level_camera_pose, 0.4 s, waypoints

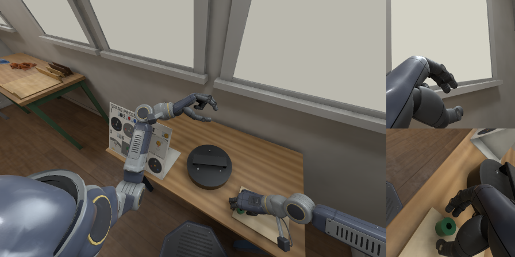R 208 654 112, 0 100 -1, -92 0 39, 47, tips 15 17 124, 23 79 125, 6 79 125, -9 40 66, -21 39 60. L 64 309 353, 89 39 -22, -45 77 -46, 30, tips 15 -24 125, 23 -69 125, 6 -69 125, -10 -40 66, -22 -39 60. Base. Camera 1557, 0 74 67, 100 0 0
R552664278500600499408500539047t500500500i500500500m500500500r500500500l500500500 L516577338589539478455577454030t500500500i500500500m500500500r500500500l500500500 B500500500

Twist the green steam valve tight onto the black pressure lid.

R552664278500600500408500539038t500504500i500496500m500495500r499500500 Lr500500499
